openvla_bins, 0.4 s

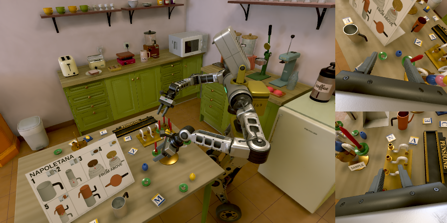R -49 18 1328, -46 89 -6, -76 -36 53, 35. L -52 213 954, -67 54 50, 17 -54 82, 68. Base. Camera 914, -3 -84 -55

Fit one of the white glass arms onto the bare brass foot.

115 169 125 127 116 120 81 127 193 156 129 116 122 158 128 128 128
